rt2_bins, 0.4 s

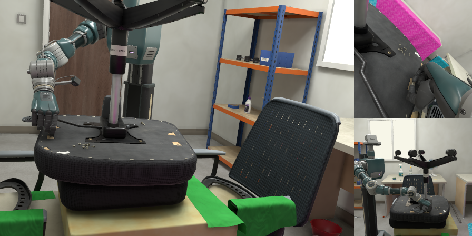R 695 139 819, 6 6 -100, 64 76 9, 3, tips 19 33 106, 18 59 108, 6 44 73, -10 41 66, -22 40 59. Camera 1526 888 1144, -91 -37 -21, -40 91 11

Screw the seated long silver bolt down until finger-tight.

0 128 128 128 128 128 128 251 118 130 128 136 125 127 128 128 128 128 128 128 128 128 128
